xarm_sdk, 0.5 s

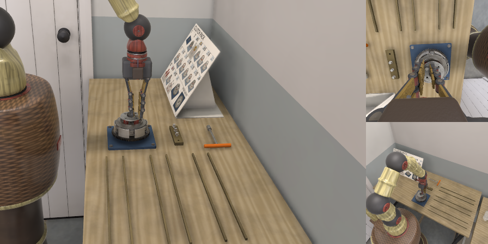R 451 43 937, 0 -1 -100, -100 -10 0, 14. Base. Camera 469 -1273 1544, 10 89 -44, 100 -8 6
arm.set_servo_cartesian([450.7, 43.4, 936.7, 180.0, -0.4, -84.3])
arm.set_gripper_position(90)
base.move(0.0, 0.0, 0.0)

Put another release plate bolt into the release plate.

arm.set_servo_cartesian([453.0, 43.3, 945.2, 180.0, -0.3, -84.3])
arm.set_gripper_position(117)
base.move(0.1, -0.1, 0.0)
